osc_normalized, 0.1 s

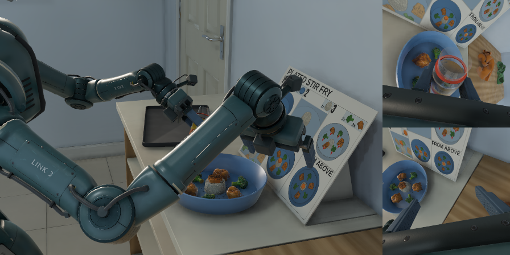R 604 -301 220, 47 44 -76, 67 -74 -1, 110. L 556 28 142, 55 -57 -61, -16 -79 60, 44. Base. Camera 193 -1068 611, 27 89 -37, 96 -28 1

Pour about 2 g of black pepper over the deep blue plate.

[0.000, 0.000, 0.000, 0.000, 0.000, 0.000, -1.00, -0.018, 0.085, -0.006, 0.063, -0.086, -0.034, 0.38, 0.000, 0.000, 0.000]
